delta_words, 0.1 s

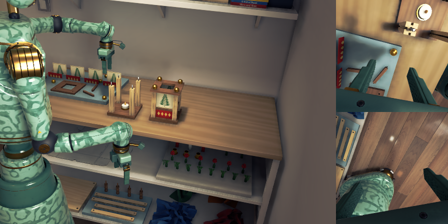R -145 904 1128, 0 100 0, 46 0 -89, 110. L -288 646 1676, 1 100 0, -22 1 -98, 58. Base. Camera 1625, 3 47 88, 100 -6 0

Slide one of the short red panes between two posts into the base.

R right 0 L left 38 down 15 away 35 tipaway 0 B500500500
